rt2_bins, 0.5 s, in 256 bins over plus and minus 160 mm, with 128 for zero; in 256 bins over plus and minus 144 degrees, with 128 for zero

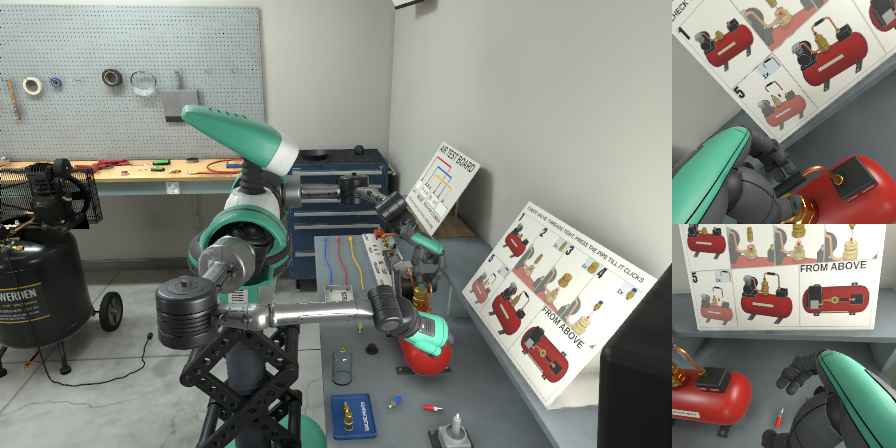R 414 -361 255, 0 65 -76, 98 -14 -11, 48, tips 15 15 124, 23 78 125, 6 78 125, -10 40 66, -22 39 60. L 486 -132 269, 0 0 -100, -100 -1 0, 20, tips 15 -28 125, 24 -63 126, 6 -63 125, -10 -40 66, -22 -39 59. Base. Camera 184 -1119 818, 6 93 -37, 100 -6 0

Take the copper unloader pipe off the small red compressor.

0 128 128 128 128 128 128 128 128 128 128 128 128 128 128 128 128 128 128 128 128 128 128 128 128 128 128 128 128 255 130 106 120 127 138 125 128 137 124 128 128 126 129 128 127 128 128 128
